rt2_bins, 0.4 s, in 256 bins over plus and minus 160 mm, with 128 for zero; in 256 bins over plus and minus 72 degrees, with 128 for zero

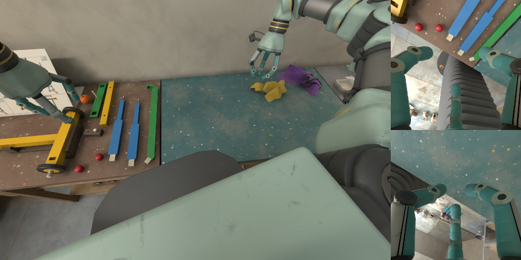R 471 -464 240, -25 23 -94, -27 -95 -16, 32, tips 0 -25 147, 21 12 147, -21 12 147. L 479 230 316, 4 -2 -100, 76 -65 5, 77, tips 0 47 147, 40 -23 147, -41 -23 147. Base. Camera 89 -26 648, 48 -19 -86, -37 -93 0

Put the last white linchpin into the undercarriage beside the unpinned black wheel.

0 128 128 128 128 128 128 197 128 128 128 128 128 128 128 128 128 166 148 63 116 124 180 179 128 115 128 118 133 128 138 133 128 128 128 128
